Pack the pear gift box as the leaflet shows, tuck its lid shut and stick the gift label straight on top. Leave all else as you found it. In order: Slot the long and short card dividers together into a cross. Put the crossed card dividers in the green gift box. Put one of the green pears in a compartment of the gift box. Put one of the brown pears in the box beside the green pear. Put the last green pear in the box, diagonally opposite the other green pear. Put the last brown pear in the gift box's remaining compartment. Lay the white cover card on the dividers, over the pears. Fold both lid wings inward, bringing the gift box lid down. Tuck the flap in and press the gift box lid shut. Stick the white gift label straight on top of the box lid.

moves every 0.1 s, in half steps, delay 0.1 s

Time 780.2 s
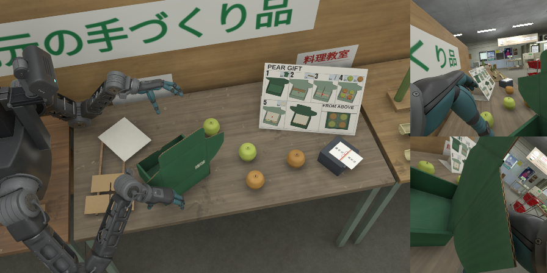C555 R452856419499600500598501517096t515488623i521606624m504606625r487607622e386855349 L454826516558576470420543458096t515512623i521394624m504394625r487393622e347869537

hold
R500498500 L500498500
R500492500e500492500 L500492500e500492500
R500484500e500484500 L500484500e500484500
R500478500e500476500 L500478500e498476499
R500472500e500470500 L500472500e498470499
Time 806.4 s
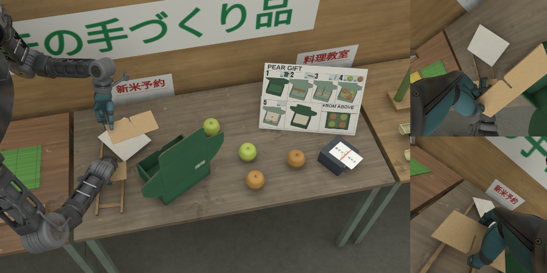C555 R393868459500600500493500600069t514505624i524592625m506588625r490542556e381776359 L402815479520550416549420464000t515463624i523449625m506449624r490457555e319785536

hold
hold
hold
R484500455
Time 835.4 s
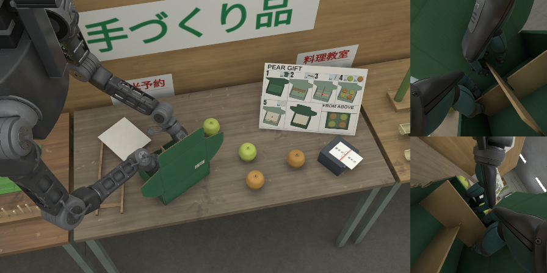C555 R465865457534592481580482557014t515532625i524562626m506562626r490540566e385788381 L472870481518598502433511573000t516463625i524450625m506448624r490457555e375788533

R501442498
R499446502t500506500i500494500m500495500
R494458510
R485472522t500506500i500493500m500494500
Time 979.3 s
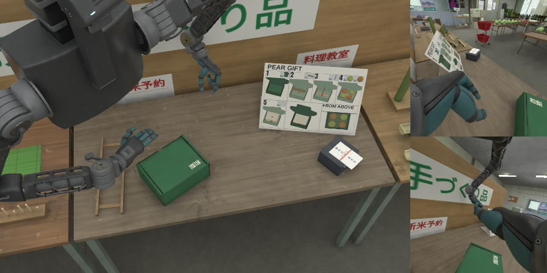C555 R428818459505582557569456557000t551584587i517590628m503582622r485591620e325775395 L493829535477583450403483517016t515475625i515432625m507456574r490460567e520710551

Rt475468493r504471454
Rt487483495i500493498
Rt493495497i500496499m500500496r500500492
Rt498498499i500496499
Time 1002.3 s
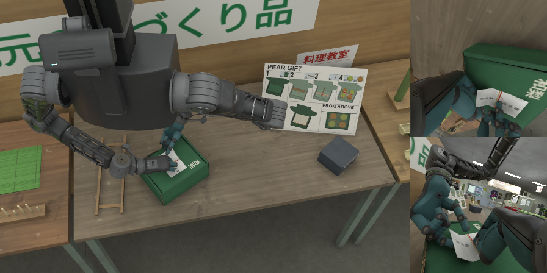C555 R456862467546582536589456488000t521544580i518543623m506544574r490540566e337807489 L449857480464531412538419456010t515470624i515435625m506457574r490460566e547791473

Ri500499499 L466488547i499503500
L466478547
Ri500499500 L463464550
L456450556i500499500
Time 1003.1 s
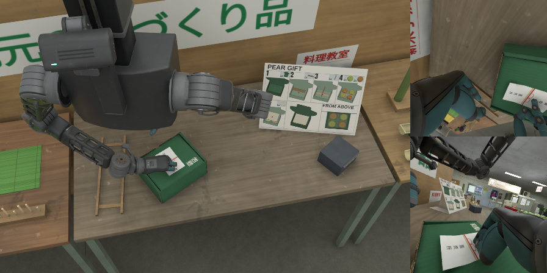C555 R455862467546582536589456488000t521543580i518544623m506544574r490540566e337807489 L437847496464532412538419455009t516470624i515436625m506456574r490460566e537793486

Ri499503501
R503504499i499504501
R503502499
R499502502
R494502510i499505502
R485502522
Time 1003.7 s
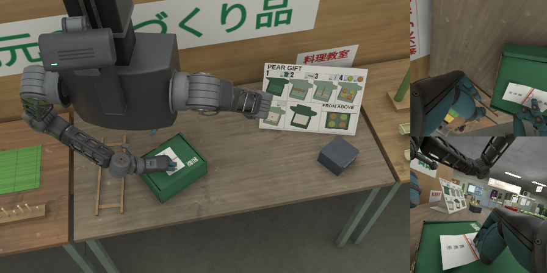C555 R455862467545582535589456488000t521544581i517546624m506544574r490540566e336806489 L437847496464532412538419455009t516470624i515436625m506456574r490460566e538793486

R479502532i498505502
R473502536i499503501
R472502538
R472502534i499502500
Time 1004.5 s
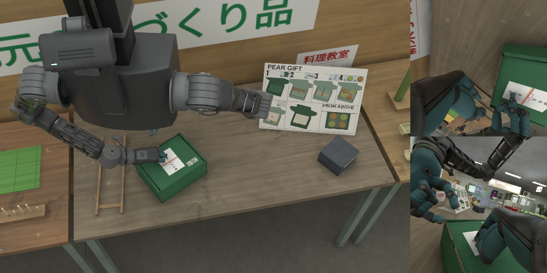C555 R444862476546582536589456488000t521544581i517551625m506544574r490540566e326799492 L437847496464532412538419455009t516470624i515436625m506456574r490460566e538793486

R504504463
R520504461i500497499
R528504457i500497499
R528504455i500498500
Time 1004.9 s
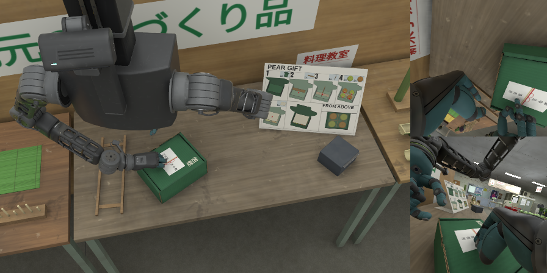C555 R446862469546581536589455488000t521544581i518546624m506544574r490540566e328803489 L437847496464532412538419455009t516470624i515436625m506456574r490460566e538793486

R528504457i500499500
R530504458i500499500
R530504458i500502501
R531502469i499503501
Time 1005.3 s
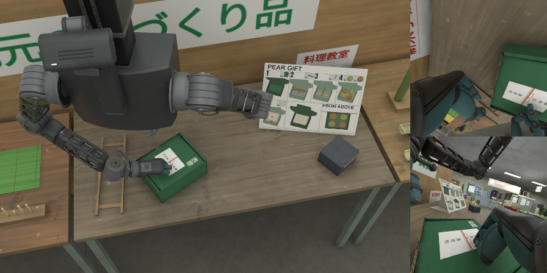C555 R452862461546581536589456488000t521544580i518544623m506544574r490540566e334807485 L437847496464532412538419455009t516470624i515436625m506456574r490460566e538793486

R535504488
R538502508i499504501
R539502522
R536502529
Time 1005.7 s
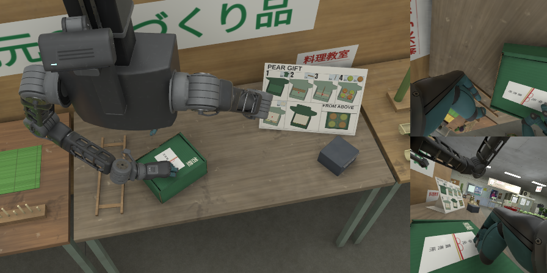C555 R459862461545582535589456488000t521544580i517546624m506544574r490540566e340810484 L437847496464532412538419455009t516470624i515436625m506456574r490460566e538793486

R528502533i499504501
R510502534
R492502536i499505501
R476502538
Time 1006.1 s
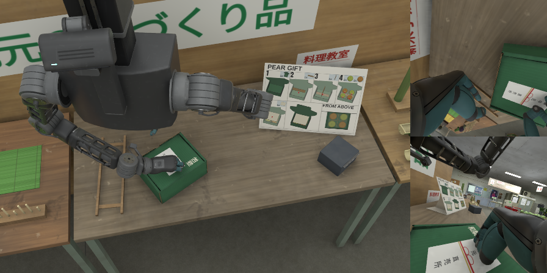C555 R462862468545582535589456488000t521544580i517547624m506544574r490540566e341809488 L437847496464532412538419455009t516470624i515436625m506456574r490460566e538793486

R472502538i499505502
R470502538
R473502536
R473502536i500502500
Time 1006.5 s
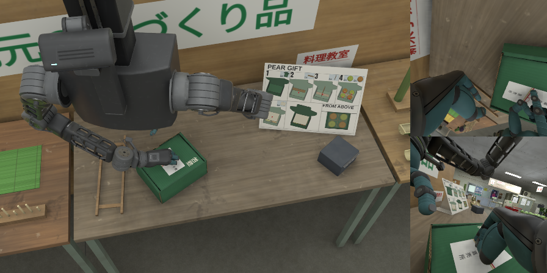C555 R456862476545582535589456488000t521544581i516552626m506544574r490540566e335805491 L437847496464532412538419455009t516470624i515436625m506456574r490460566e538793486

R472502538i500501500
R477502530i500499500
R490502515i500496499
Ri500497499
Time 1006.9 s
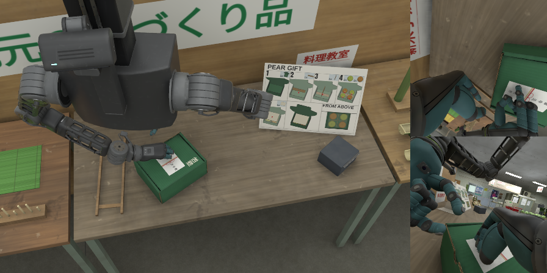C555 R451862482545582535589456488000t521544581i516552626m506544574r490540566e330802493 L437847496464532412538419455009t516470624i515436625m506456574r490460566e538793486

hold
hold
R494472498i500499500 L523494496t500511500i500489500
R492442493 L550486492e539482472
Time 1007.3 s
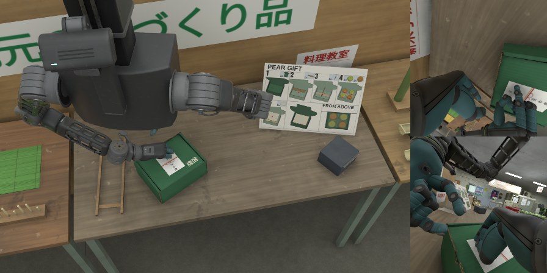C555 R451862482545582535589456488000t521544581i517551625m506544574r490540566e330802493 L437847496464532412538419455009t515470624i515436625m506456574r490460566e538793486

R482432480i501496499 L583478486
R467442463i501497499 L602474480
R446456442 L614470478
R431464425 L615470477
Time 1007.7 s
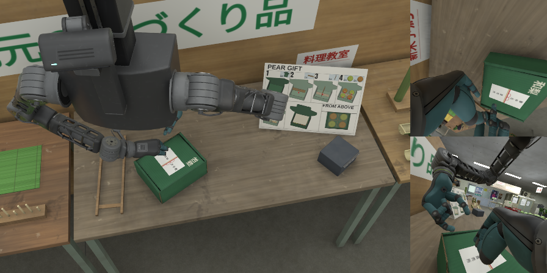C555 R445848475545582535589456488000t521544580i518547624m506544574r490540566e322797492 L458841492463532413538419455025t515481624i515426625m506456575r490460566e553782475

R422470415e442472456 L614470478
R424472416 L607472480
R430474423 L571480489
R437478432
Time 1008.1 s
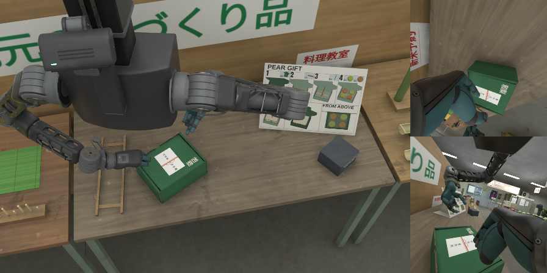C555 R429842457545582535589456488000t521544580i518546624m506544574r490540566e311791483 L479836488464532413538419455025t515481624i515425625m506456575r490460566e565767465

R454484454
R475492475
R493498491
hold
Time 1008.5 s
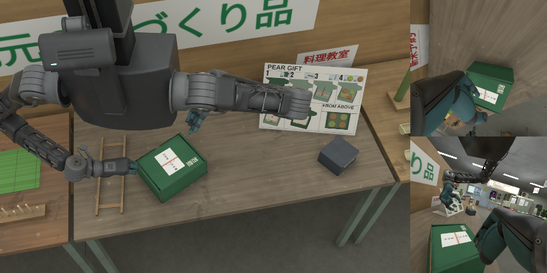C555 R423840451546582535589456488000t521544580i518546624m506544574r490540566e307788479 L479836488464532412538419455025t515481624i515425625m506456575r490460566e565767465

hold
R500500500
Ri499502501
Rt500501507i498510503m500500504r500500501
Rt498493527i498526505m499501520r500499513
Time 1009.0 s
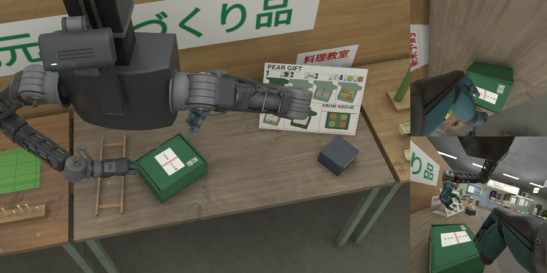C555 R423840451545582535589456488000t521544581i517547624m506544574r490540566e307788479 L479836488464532412538419455025t515481624i515425625m506456575r490460566e565767465

Rt496470542i500544503m498522542r499507537
Rt494447534i503545498m498555544r497544553
Rt496453516i503528497m499553528r498561541
Rt498472500i502518496m500535508r499551516
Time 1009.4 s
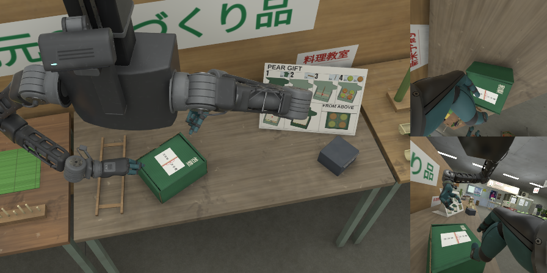C555 R423840451545582535589456488065t516506626i518594627m504579623r488563617e307788479 L479836489464532412538419455025t515481624i515425625m506456575r490460566e565767465

Rt500489497i503509497m500518500r500524500
Rt500496499r500513498
hold
Rr500505499
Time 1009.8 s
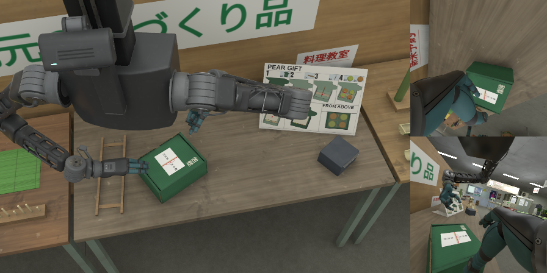C555 R423840451546582535589456488096t515488623i521602625m504606625r488604622e307788479 L479836488464532412538419455025t515481624i515425625m506456575r490460566e565767465

Ri500504499
hold
hold
hold
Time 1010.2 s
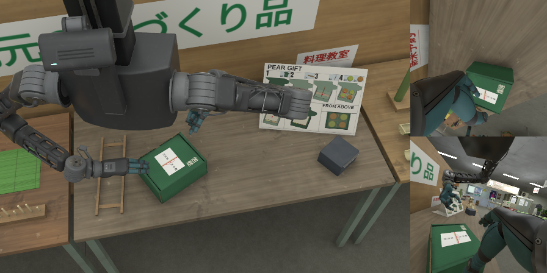C555 R423840451546582535589456488096t515488623i521605624m504607625r488607622e307788479 L479836488464532412538419455025t515481624i515425625m506456575r490460566e565767465

hold
hold
hold
hold
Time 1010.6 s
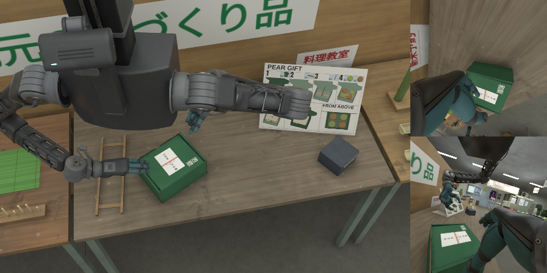C555 R423840451545582535589456488096t515488623i521606624m504607625r488607622e307788479 L479836488464532412538419455025t515481624i515425625m506456575r490460566e565767465

hold
hold
hold
hold
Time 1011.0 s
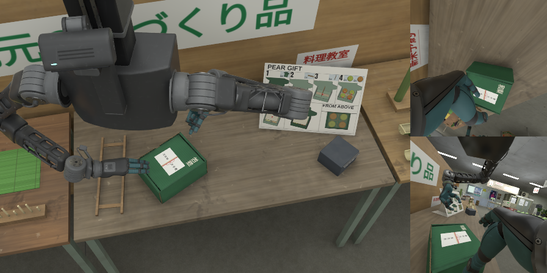C555 R423840451545582535589456488096t515488623i521606624m504607625r488607622e307788479 L479836488464532412538419455025t515481624i515425625m506456575r490460566e565767465

done
